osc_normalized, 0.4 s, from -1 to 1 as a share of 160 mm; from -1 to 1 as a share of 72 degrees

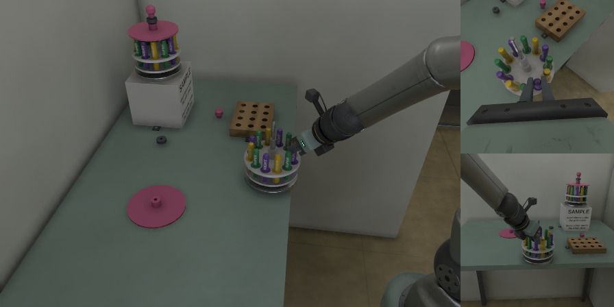R 351 -355 123, 47 -44 -76, -67 -74 1, 15. Base. Camera 378 486 767, 13 -77 -62, -99 -15 -2

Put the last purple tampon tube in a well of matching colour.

[0.000, 0.000, 0.000, 0.000, 0.000, 0.000, 0.65, 0.000, 0.000, 0.000]
